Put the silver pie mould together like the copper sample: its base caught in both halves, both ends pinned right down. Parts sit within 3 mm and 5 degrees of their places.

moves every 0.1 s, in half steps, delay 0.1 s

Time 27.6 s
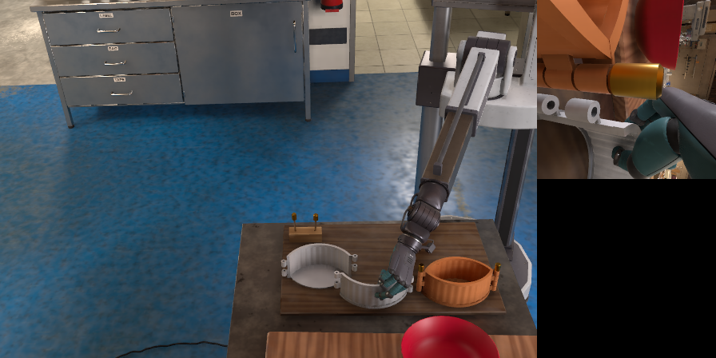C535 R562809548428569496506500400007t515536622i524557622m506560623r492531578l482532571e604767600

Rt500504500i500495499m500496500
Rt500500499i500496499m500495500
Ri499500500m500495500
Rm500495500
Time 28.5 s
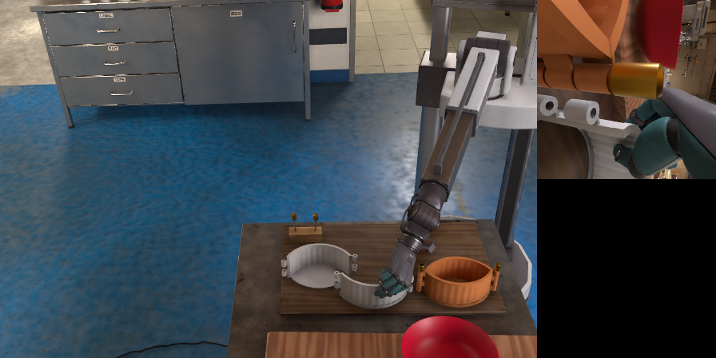C535 R562809548428569496506500400000t515539621i523553621m506554622r492530576l483531568e604767600

Ri498489496r500499496l501499496
Ri497489496r500499496l501499496
Rr500499496l501499496
R500494500r500499496l501500497
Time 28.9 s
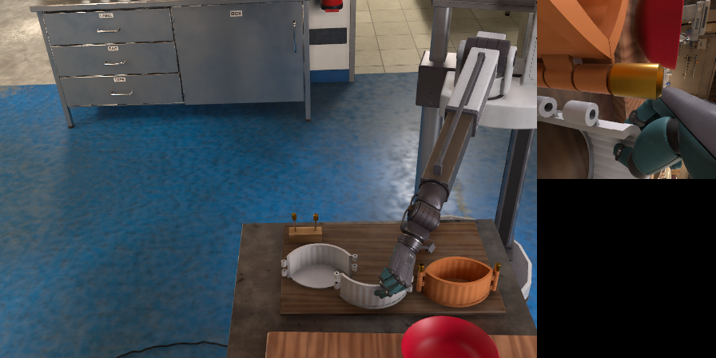C535 R562809548428569495506500400000t515539621i524553621m506554622r492529571l484530562e604767600

R500484500r500499496l501500497
R500468498t503519491r500499496
R498454498
R498460500t503520491r500500497l500501499
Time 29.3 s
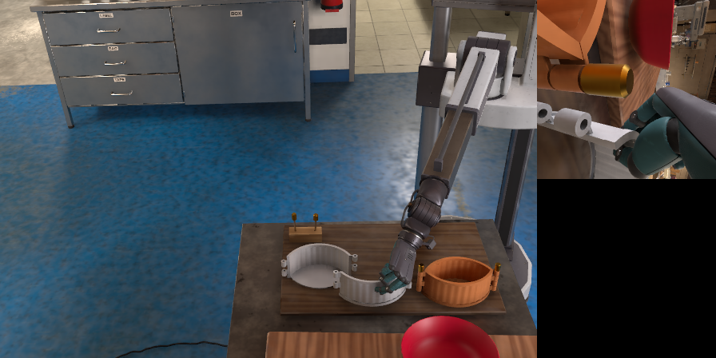C535 R562803548428569495506500400000t516539622i524553621m506553622r492528567l484530559e604762600

R500478502
R500494500
Rt501520491m499493497r500500497l500501499
hold
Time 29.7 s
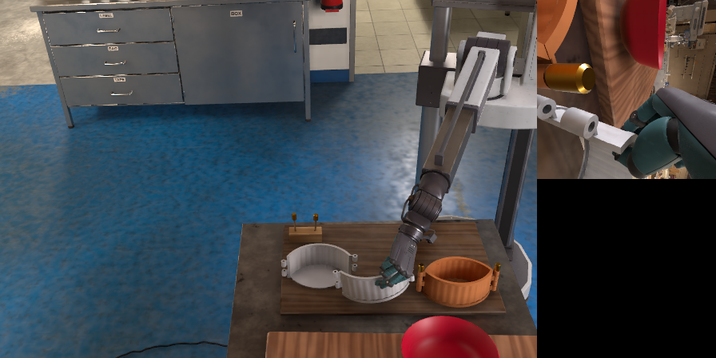C535 R562800548428569495506500400000t516539622i524553621m506553621r492528566l483531557e604759601

hold
R490482502
R475464506500502500500
R450462513500504500500
